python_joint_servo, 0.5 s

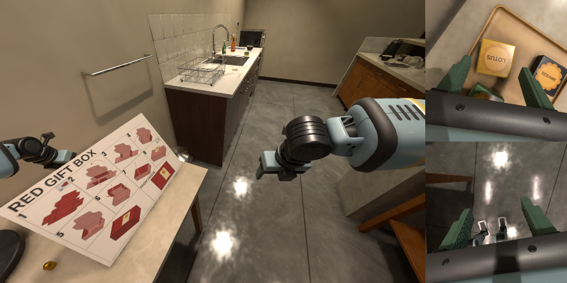R joints 132 46 -114 126 82 -72 81, 442 -188 176, 24 0 -97, 0 -100 0, 70. L joints 105 64 -109 56 107 -42 -9, 590 622 55, 44 2 -90, 7 -100 1, 70. Torso joints 445. Base. Head 0 42. Camera 175 0 565, 74 0 -67, 0 -100 0
right.servo_j([2.306, 0.797, -1.986, 2.195, 1.430, -1.250, 1.407])
right.gripper.move(0.070)
left.servo_j([1.838, 1.114, -1.897, 0.970, 1.863, -0.738, -0.156])
left.gripper.move(0.070)
torso.move(0.445)
base.move(0.000, 0.000, 0.000)
head.move(0.000, 0.733)

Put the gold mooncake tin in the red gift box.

left.servo_j([1.740, 1.025, -1.856, 0.816, 1.948, -0.711, -0.250])
